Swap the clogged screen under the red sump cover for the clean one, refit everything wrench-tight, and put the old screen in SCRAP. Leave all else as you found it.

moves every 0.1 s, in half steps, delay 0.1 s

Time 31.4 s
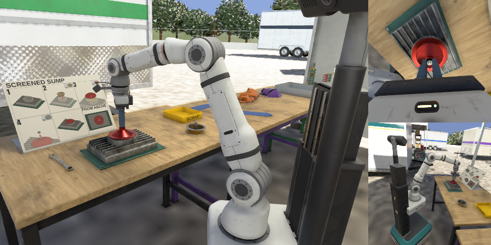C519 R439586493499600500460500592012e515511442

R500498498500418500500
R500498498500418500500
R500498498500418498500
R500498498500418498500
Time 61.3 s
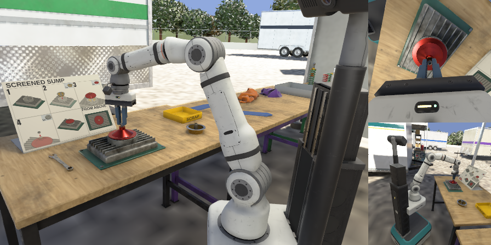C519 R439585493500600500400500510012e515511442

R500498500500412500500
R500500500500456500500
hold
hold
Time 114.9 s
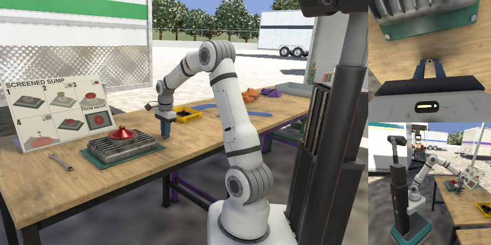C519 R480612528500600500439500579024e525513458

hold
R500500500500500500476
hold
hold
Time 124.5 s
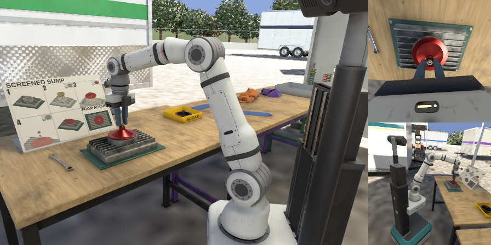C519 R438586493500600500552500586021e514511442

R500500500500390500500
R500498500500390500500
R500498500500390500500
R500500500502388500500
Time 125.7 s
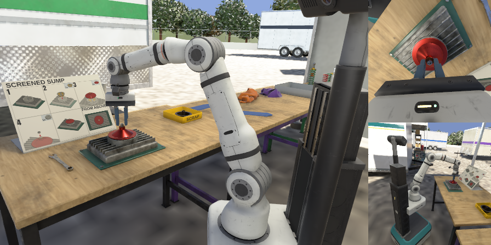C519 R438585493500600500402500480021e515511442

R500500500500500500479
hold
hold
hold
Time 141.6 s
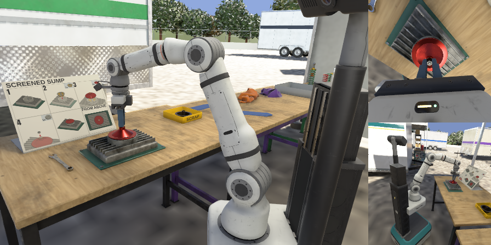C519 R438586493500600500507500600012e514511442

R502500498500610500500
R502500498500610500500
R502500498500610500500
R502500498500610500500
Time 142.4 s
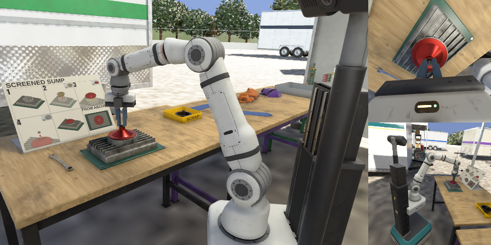C519 R438586493500600500599500488012e514511442

R500500498500610500500
R500500498500612500500
R500500498500612500500
R500500498500610502500
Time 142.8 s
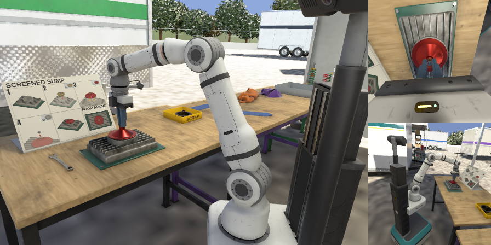C519 R439586493501600500560500420012e514511442

R498500498500610502500
R498500498500608500500
R498500498500576500500
hold
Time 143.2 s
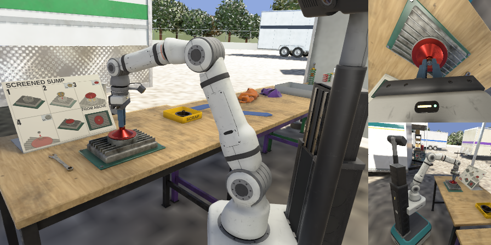C519 R439586493500600500485500401012e514511443

hold
hold
R498500498500500500510
R498500498500500500509
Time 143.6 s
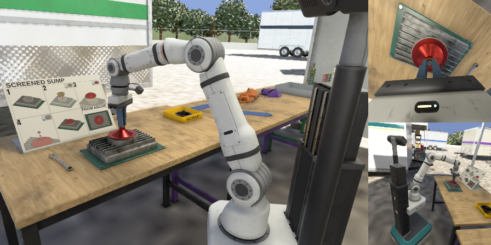C519 R439586493500600500471500404012e514511442

hold
hold
R502498502500482502500
R500498500500442500500
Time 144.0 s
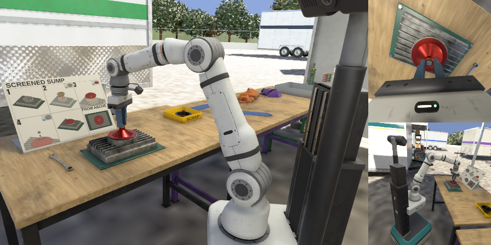C519 R438586493500600500472500404021e514511442

R500500500500406500500
R500502500500392500500
R502500500500390500500
R502498500500388500500
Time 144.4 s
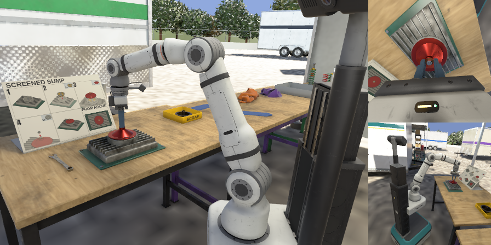C519 R438587493500600500537500407021e514511442

R500500500498388500500
R500500500498390500500
R500500500500390500500
R500498500500390500500
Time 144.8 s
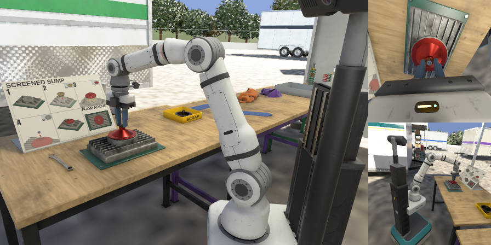C519 R438587493500600500593500462021e514511442

R500498500500388500500
R500500500500388500500
R500500500500390500500
R500500500500390500500
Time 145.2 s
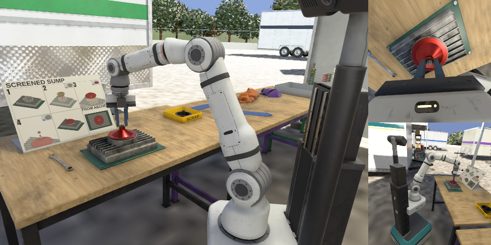C519 R438586493500600500591500541021e514511442

R500500500500390500500
R500500500500388500500
R500500500500388500500
R500500500500390500500
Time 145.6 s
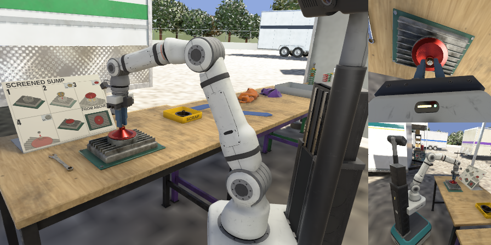C519 R438586493500600500533500594021e514511442

R500500500500390500500
R500498500500390500500
R500500500500388500500
R500500500500388500500
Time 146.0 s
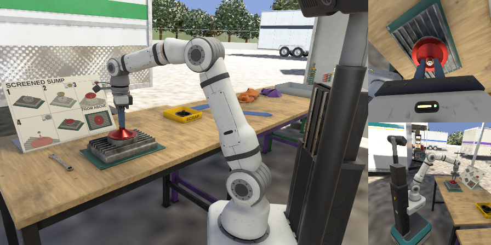C519 R438586493500600500447500585021e514511442

R500500500500390500500
R500498500500390500500
R502500500500390500500
R500500500500388500500
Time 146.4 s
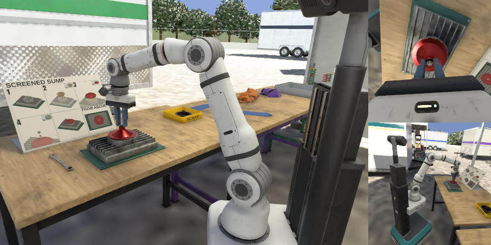C519 R438586493500600500405500530021e514511443

R500500500500406500500
R500500500500448500500
R500500500500482500500
hold
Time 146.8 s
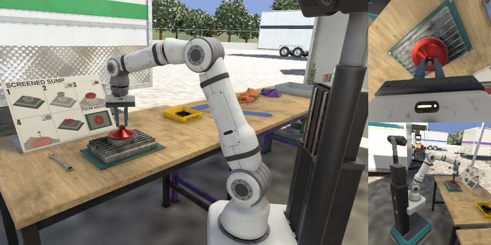C519 R438587493500600500403500477021e514511443

R500498500500500502479
hold
R502500500500502500500
hold
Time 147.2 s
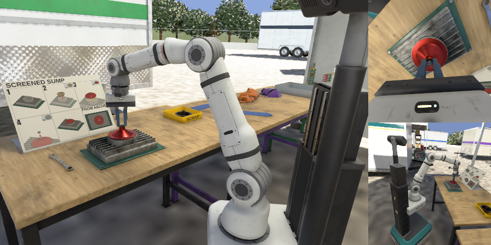C519 R438586493499600500403499476013e514511442

hold
hold
R500500500500516500500
R500500500500558500500
R500500500500594500500
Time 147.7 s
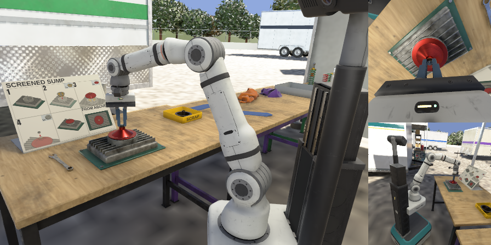C519 R438586493500600500402500481012e514511442

R500500500500608500500
R500500500500610500500
R500500500500610500500
R500502500500610500500
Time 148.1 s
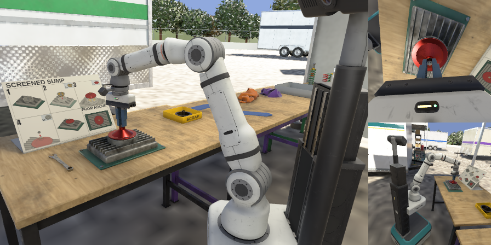C519 R438586493500600500420500560012e514511442

R500502500500610500500
R502502500500610500500
R502502500500610500500
R502502498500610500500
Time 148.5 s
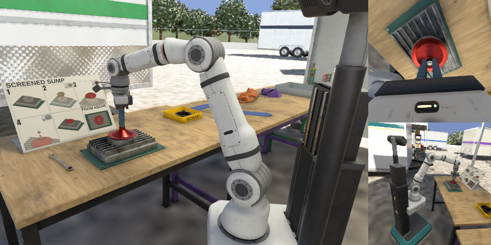C519 R438586493500600500477500597012e514511442

R502502498500610500500
R502502498500610500500
R502502498498610500500
R502502498498610500500
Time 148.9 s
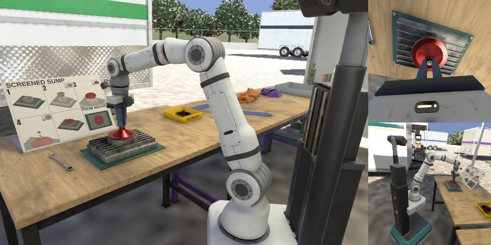C519 R438586493500600501554500584012e514511442

R502502498498612500500
R500502498500612500500
R500502498500610500500
R500502498498610500500
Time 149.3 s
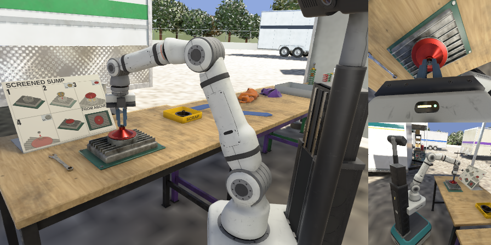C519 R438586493500600501598500519012e514511442

R500502498498610500500
R500502498500600500500
R500502498500572500500
R500502498500546500500
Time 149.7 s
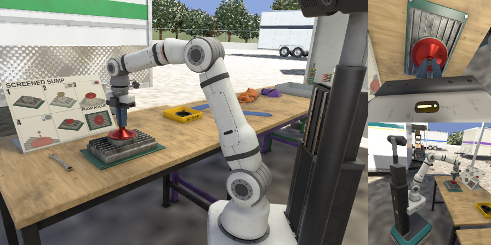C519 R439586493500600500584500445012e514511443

R500502498500536500500
R500500500500498500500
hold
hold
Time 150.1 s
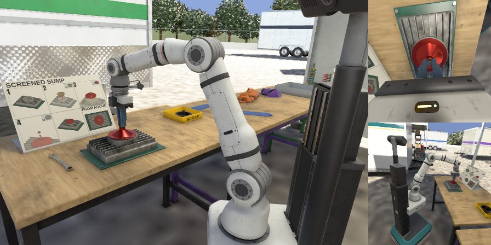C519 R439586493500600500570500429012e514511443

R500500500500498500500
hold
R500500500500498500514
hold
hold
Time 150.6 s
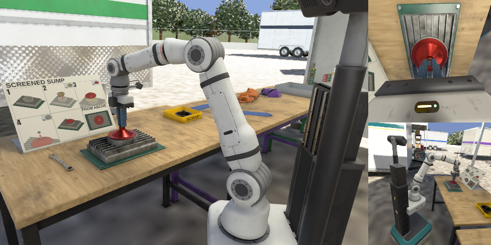C519 R439586493500600500574500432012e514511443

hold
hold
hold
R500484500
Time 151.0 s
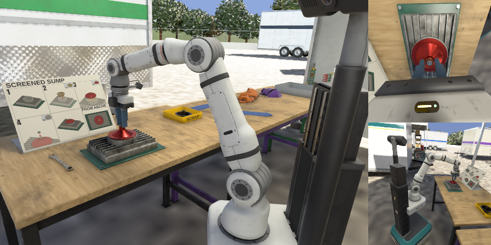C519 R439587493500600500574500433026e514511443

R498468498500498500504
R486462488500484500500
R474470478500466500500
R468484475500448500500
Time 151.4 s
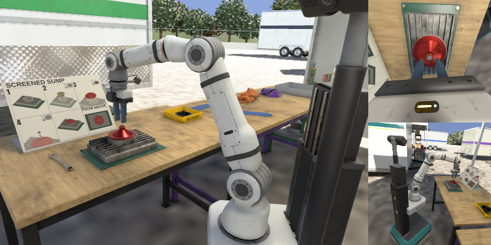C519 R437581491500600500579500439030e514511442

R472494476500436500500
R474500480498432500500
R476502482498432500500
R478504482500432500500
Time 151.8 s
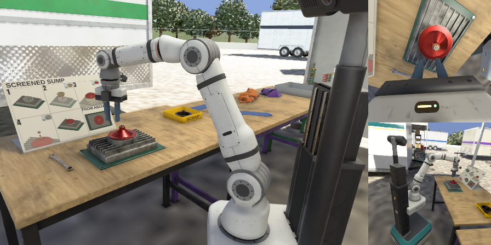C519 R431579487500600500598500480030e511512441

R478504480500432500500
R478504480500432500500
R478506482500432500500
R480508482500430500500
